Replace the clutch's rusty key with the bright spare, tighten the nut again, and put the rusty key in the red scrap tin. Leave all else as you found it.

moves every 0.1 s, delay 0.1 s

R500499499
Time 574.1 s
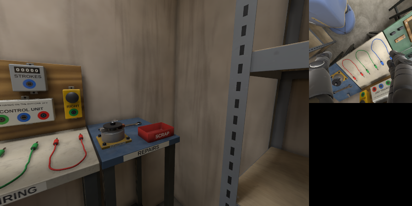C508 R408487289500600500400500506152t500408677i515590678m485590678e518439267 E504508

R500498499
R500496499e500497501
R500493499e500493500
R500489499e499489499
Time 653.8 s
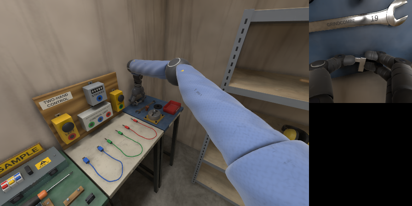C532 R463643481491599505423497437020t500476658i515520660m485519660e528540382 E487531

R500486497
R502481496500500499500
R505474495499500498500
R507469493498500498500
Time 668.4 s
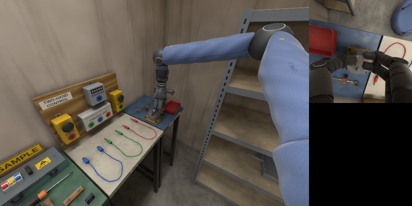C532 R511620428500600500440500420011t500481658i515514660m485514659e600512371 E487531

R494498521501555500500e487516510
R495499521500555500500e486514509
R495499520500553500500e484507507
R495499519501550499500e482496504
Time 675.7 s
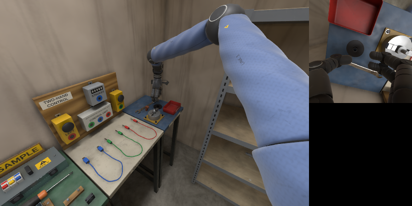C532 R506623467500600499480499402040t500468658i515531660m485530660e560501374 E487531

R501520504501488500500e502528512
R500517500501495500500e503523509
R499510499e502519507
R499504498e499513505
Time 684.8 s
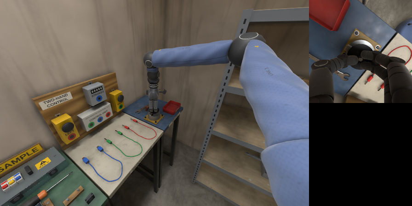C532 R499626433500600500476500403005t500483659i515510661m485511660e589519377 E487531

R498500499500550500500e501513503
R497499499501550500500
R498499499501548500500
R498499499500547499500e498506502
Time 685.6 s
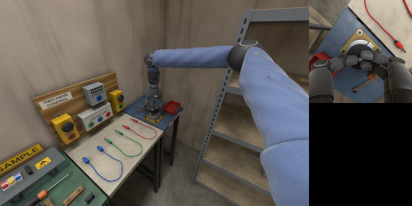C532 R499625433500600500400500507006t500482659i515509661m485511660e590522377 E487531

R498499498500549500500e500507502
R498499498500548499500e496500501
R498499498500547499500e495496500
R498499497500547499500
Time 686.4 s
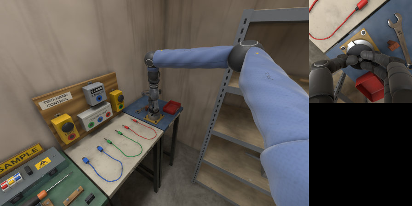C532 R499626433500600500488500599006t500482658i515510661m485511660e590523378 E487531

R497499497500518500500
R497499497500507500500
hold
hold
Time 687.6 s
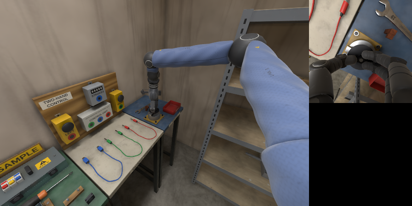C532 R499626433500600500509500600013t500479659i515513661m485515661e589518377 E487531

R500496499500463500500t500490501m500519499
R501497499500454500500i500508500m500509500e495490498
R500498499500450500500m500501501
R499498499500449500500t500500499e493488497
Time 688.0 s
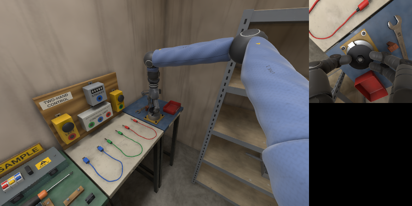C532 R499625433500600500452500588045t500466660i515532660m485534660e588512375 E487531

R500499499500449500500
R499498499500449500500m500499500e492488497
R499498499499449500500
R499498498500449500500e491487497
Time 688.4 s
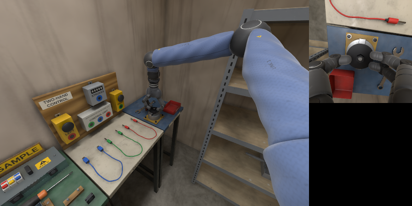C532 R499624433500600500405500531044t500466659i515532660m485532660e585506373 E487531

R500499499500449500500
R500498499500449500500e491486496
R500498499500449500500
R499498499500449500500
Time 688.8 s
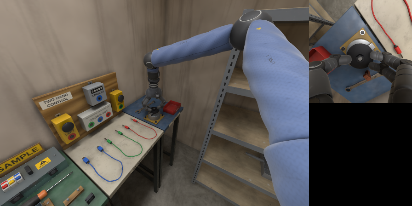C532 R499625433500600500409500458044t500466659i515532660m485532660e582499371 E487531

R499499499500449500500e489487496
R500498499500449500500
R500497498500448500500e487484494
R500498499500448500500
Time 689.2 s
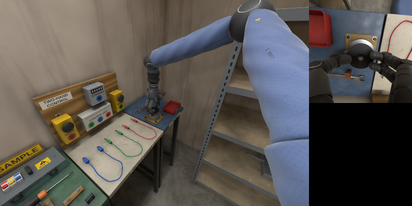C532 R499625433500600500463500407044t500466659i515532660m485532660e577492368 E487531

R499498499500447500500
R500499499500447500500e484485494
R500499498500447500500
R499498498500447500500
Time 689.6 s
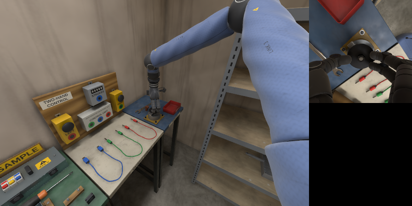C532 R499625433500600500540500408044t500466659i515532660m485532660e571485365 E487531

R499498499500448500500
R499498499500450500500e491496498
R500498499500451500500e498502501
R500499499499451500500e500505503
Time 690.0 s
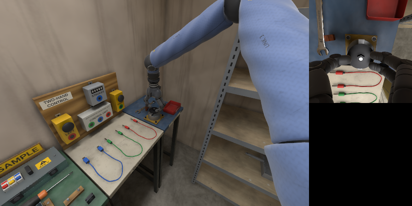C532 R499625433500600500592500460044t500466659i515532660m485532660e568481363 E487531

R499498499499451500500e499504503
R499499499500451500500e499504503
R499499499500452500500e500503502
R499498498500452500500e500504502
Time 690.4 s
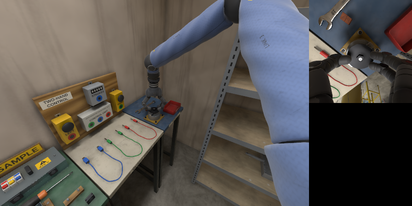C532 R499625433500600500595500531044t500466659i515532660m485532660e567481363 E487531

R499498499500451500500e499504502
R500499499500452500500e500505503
R499501498499459500500e507512508
R499503497499469500500e513521512
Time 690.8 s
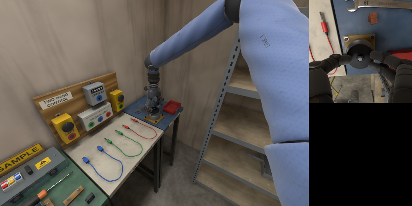C532 R499625433500600500552500585044t500466659i515532660m485532660e569482364 E487531

R499506498500483500500e512522512
R500506499500496500500e508518509
R499505498500511500500e501511506
R499505499500525500500e501511506
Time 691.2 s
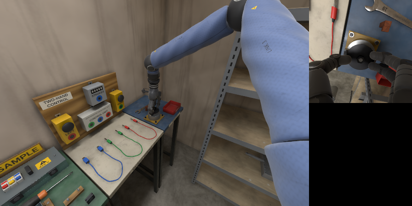C532 R499626433500600500535500594043t500466658i515531659m485532659e573487367 E487531

R499505499500539500500t500500501e506516508
R499505499500549500500t500500501
R499505499500553500500i500502502
R499505499500553500500m500500502
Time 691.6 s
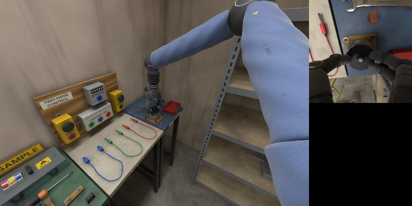C532 R499626434500600501581500559042t500467658i515531659m485532659e577493369 E487531

R499505498500552500500
R499505498500552500500e507521509
R499506498500553500500t500499502m500501502
R498506498500553500500i500503502
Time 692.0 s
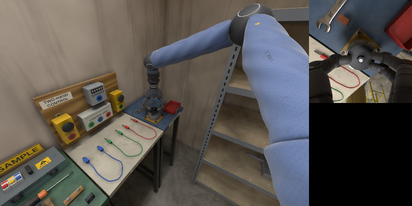C532 R499626434500600500599500488042t500467658i515531659m485532659e581500372 E487531

R499506498500552500500
R499506498500552500500i500502503m500500503e507521507
R499506498500553500500t500498502e506520507
R499506498500552500500i500503503e506521507
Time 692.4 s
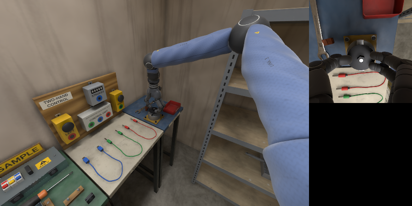C532 R499626434500600500564500423042t500468658i515532660m485532660e584507374 E487531

R498506498501552500500t500498501e506522507
R498506498501552500500t500497501m500501502e505520506
R498506498500553500500e504520506
R499506499500553499500m500502502e503518505
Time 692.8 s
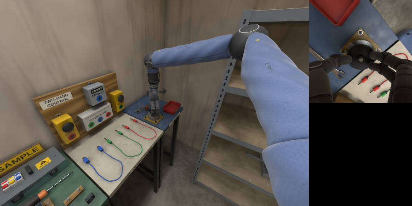C532 R499626434500600500494500400042t500467659i515531660m485531660e587514376 E487531

R499506499501551499500e503518505
R498506498501550499500m500503502e503518505
R499506498501550499500i500504502e502517505
R499506498501551499500e503516504
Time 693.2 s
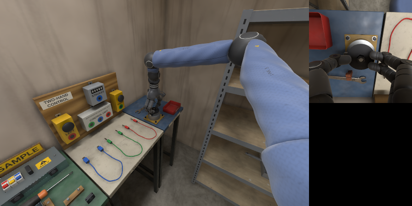C532 R500626434500600500429500430043t500466659i515531660m485531660e589519377 E487531

R499506498501551499500e502516504
R499506498500550499500t500500501m500504502e501516504
R498506498500550499500m500505503e500516504
R498506498500548499500e499515504
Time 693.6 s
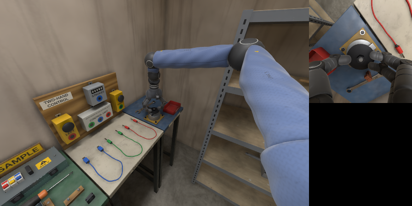C532 R500626434500600500400500495043t500466659i515532660m485531660e591524378 E487531

R498506498500546499500i500505503e499508502
R498506498500546499500m500505503e497498500
R498506498500547499500t500500501e497501501
R498506498500549499500m500506503e498510503
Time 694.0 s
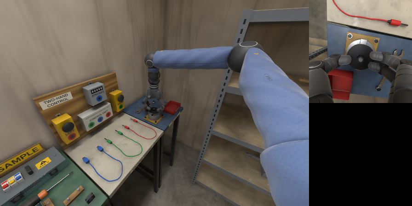C532 R500626434500600500419500558043t500466659i515531660m485531660e590524378 E487531

R498506498500549499500t500500501e500513503
R499506498500548499500e499508502
R498506499500545500500t500500501e496503502
R498506499500539500500i500505503e495491499
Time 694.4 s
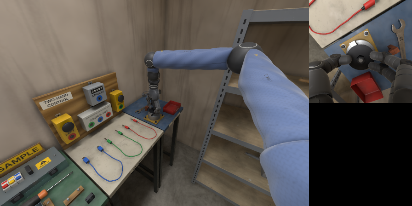C532 R499626433500600501474499597043t500467659i515532660m485532660e591525379 E487531

R499506499499531500500i500506503e493482497
R499506498499518499500m500505503e493487498
Re496498500
R500506499
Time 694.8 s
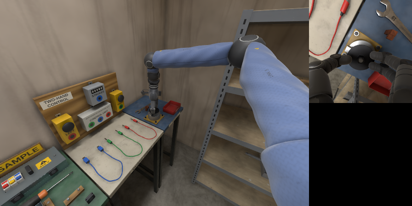C531 R499626434500600500510500600043t500467659i515532660m485533660e589519377 E487531

hold
R500505499499498500500t500499501e497500501
R500500500499488500500e494483496
R500496500499475500500m500503503
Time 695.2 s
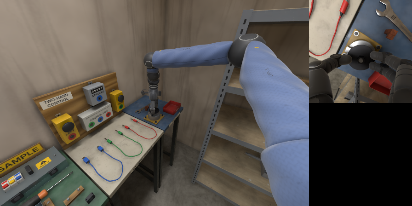C532 R499626433500600500506500600043t500467659i515533660m485533660e588515376 E487531

R499495500500462500500t500499500i500504503e492483496
R499497499500454500500t500500499e493486497
R499497498499452500500i500499500m500499500
R499498498499454500500i500496498m500497498e492490498
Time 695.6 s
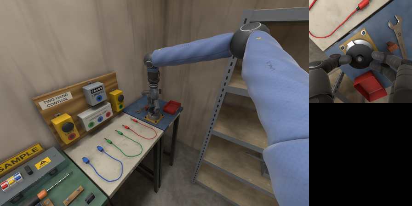C532 R499625433500600500451500587048t500466659i515537663m485536663e586508374 E487531

R500499499500456500500i500496498e495495499
R500499499500454500500i500496498m500497498
R499498498500451500500i500498499
R499498498500449500500e491488497
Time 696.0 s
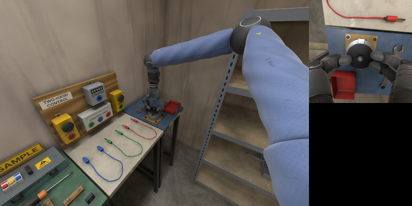C532 R499625433500600500407500537044t500466659i515533661m485533661e584504373 E487531

R499498499500449500500
R499498499500449500500e490487496
R500498499500449500500
R500499499500449500500e488486496
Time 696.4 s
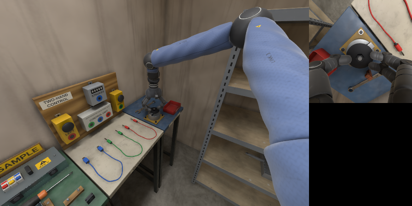C532 R499625433500600500407500463044t500466659i515532660m485532660e581497370 E487531

R499498499500449500500
R499498499500449500500e486486495
R500499499500448500500
R500499498499448500500e485486494
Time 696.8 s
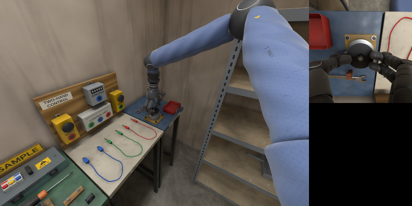C532 R499625433500600500458500409044t500466659i515532660m485532660e575490367 E487531

R500498499500447500500
R499498499500447500500
R499498499500448500500e483486494
R499499499500450500500e486490496
